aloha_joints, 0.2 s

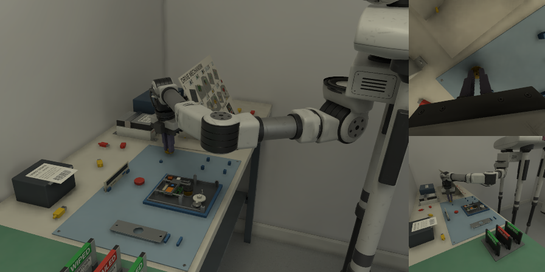R joints -51 91 89 92 84 89 -119, 783 27 23, -3 -9 -100, -98 21 1, 12. Torso joints 602. Base. Camera 192 977 584, 39 -82 -42, -90 -44 3
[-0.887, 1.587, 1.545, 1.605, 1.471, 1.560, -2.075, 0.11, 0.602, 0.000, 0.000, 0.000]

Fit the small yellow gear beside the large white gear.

[-0.887, 1.590, 1.543, 1.605, 1.469, 1.563, -2.076, 0.00, 0.603, 0.000, 0.000, 0.000]
